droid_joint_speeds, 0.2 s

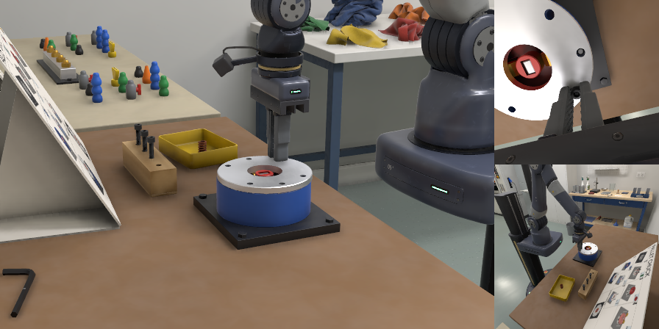R joints 6 26 110 0 44 2, 402 -34 948, 0 0 -100, -14 -99 0, 11. Torso joints 538. Base. Camera 1043 947 1329, -48 -81 -33, -86 51 0

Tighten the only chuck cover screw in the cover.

[0.01, 0.00, 0.00, 0.01, 0.00, 2.00, 1.00, 0.000, 0.000, 0.000, 0.00]
